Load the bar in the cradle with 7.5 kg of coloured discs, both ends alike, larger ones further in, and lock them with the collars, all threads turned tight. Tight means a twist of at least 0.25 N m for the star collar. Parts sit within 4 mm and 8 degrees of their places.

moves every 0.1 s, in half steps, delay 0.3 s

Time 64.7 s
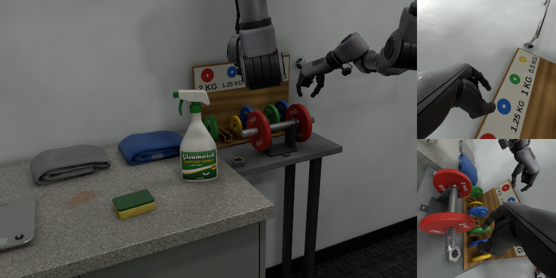C522 R584590574492592538403484520015t515525625i522568625m505543574r489540566l473538560e619540476 L524564589478567571456558432016t515475624i522432626m505456574r489460566l473462560e526543458

R503502506503504499500 L535580460451542515500
R503502506503504499500 L562562469460556504500
R503502506 L587536482474564494500
R505500508502504501500 L591510491485562486500
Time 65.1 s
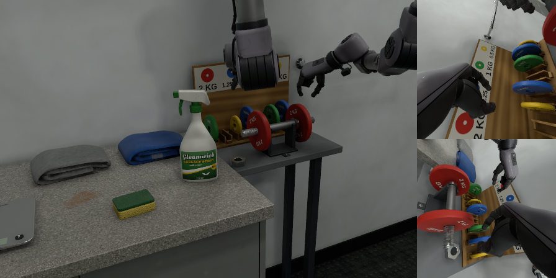C522 R585590575494592538404484522015t515525625i522568625m505543574r489540566l473538560e619540476 L522583580471581550439525425016t515475624i522432626m505456574r489460566l473462560e524544459

R505500508 L578494497495550485500
R502502504500504500500 L549490499498532487500
L523494500500514493500
R500500500
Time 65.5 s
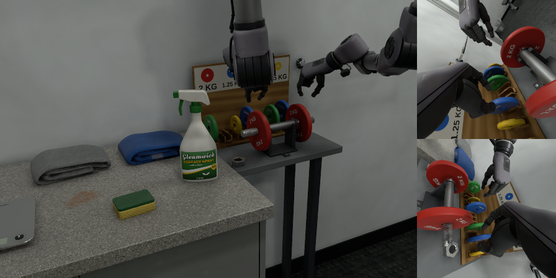C522 R586590577495591540404484524015t515525625i522568625m505543574r489540566l473538560e619540477 L539592575491591541413512453016t515475624i522432626m505456574r489460566l473462560e523544467

hold
hold
hold
hold
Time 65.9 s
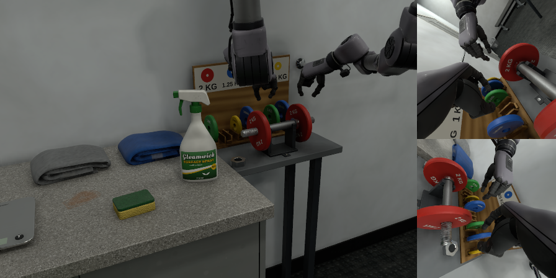C522 R586591577495592540405484526015t515525625i522568625m505543574r489540566l473538560e619540477 L546591575501591541407516466016t515475624i522432626m505456574r489460566l473462560e523544470

R502500501
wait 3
B501500501
B506495509
B516486523
R502498504 B527475540
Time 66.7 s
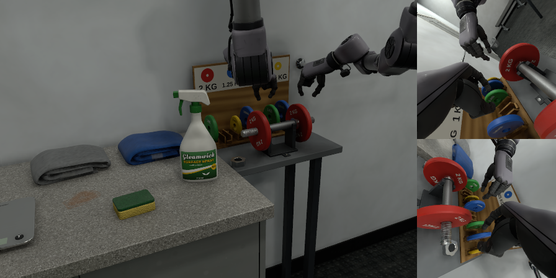C522 R586591577495591540405484526015t515525625i522568625m505543574r489540566l473538560e619540477 L546591575501591541408517466016t515475624i522432626m505456574r489460566l473462560e523544470

B537467554
B544462563
B546461566
B544463563
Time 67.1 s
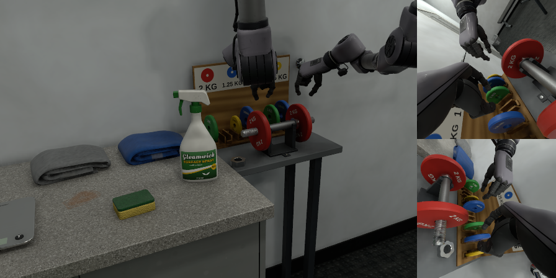C522 R584591583493592540403484520015t515525625i522568625m505543574r489540566l473538560e623540485 L544591578499591541410517460016t515475624i522432626m505456574r489460566l473462560e527544472

B540467557
B531473545
B521482531
B509492514
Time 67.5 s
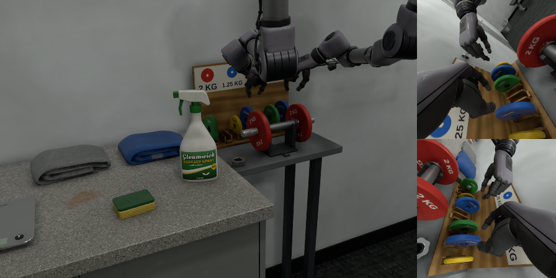C522 R576591601486591538401484502015t515525625i522568625m505543574r489540566l473538560e633540512 L537591589491591540419517444016t515475624i522432626m505456574r489460566l473462560e541544481

hold
hold
hold
hold
